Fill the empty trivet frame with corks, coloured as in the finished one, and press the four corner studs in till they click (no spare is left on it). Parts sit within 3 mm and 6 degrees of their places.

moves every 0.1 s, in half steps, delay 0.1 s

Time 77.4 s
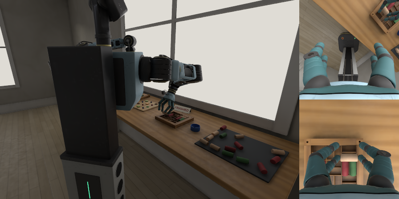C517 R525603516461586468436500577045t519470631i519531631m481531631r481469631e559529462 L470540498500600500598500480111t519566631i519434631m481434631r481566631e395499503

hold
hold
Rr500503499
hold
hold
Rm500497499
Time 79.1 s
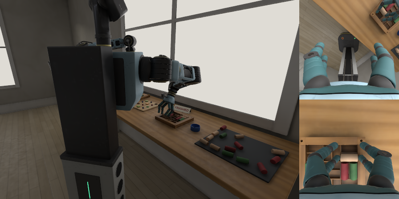C517 R525608516462587467435500576052t519466631i519534631m481532631r481468631e557532463 L470540498500600500598500480111t519566631i519434631m481434631r481566631e395499503

Rr500497500
Ri500501500
hold
hold
R497482498
R501464496e507478500
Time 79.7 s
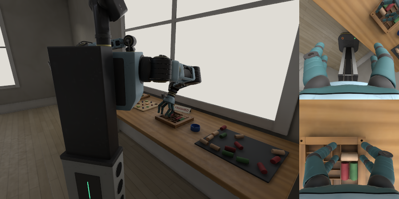C517 R525608515462587467435500576056t519464631i519536631m481536631r481464631e557532463 L470540498500600500598500480111t519566631i519434631m481434631r481566631e395499503

R517446485500494500500
R538442471500488500500
R566448450500480500500
R590462433500474500500
R605478422500470500500
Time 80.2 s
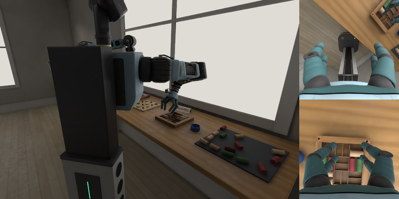C517 R533598510465587465430500571056t519464631i519536631m481536631r481464631e563526458 L470540498500600500598500480111t519566631i519434631m481434631r481566631e395499503

R611488418497468500500
R613494418497466500500
R613496418497466500500
R612498420498466499500
R613500418498466499500
